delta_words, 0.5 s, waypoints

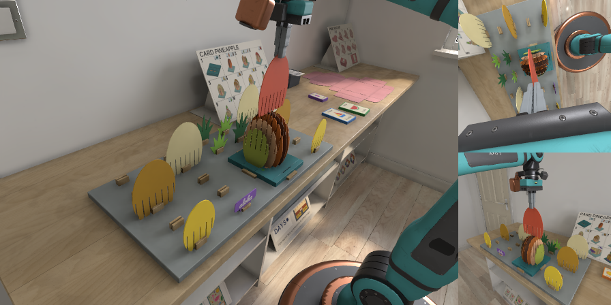R 141 162 747, 0 100 0, 76 0 -66, 1. Camera 520, 3 53 84, 100 -6 0

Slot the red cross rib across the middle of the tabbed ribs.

R left 1 down 95 tipaway 0 close 1
